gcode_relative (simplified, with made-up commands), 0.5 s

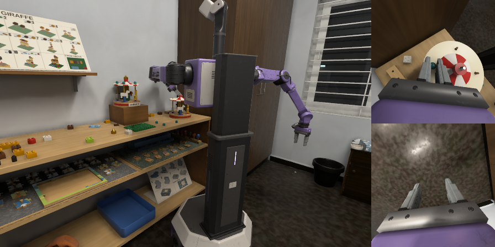R -15 -729 651, 0 0 -100, 100 7 0, 60. L 613 -15 949, -24 -63 -74, -93 36 -1, 16. Base. Camera -896 618 1120, 88 -40 -24, -41 -91 3

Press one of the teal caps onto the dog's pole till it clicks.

T2 G91 G1 X-0.1 Y0.3 Z0.3 A0.0 B0.0 C0.1 S30.4
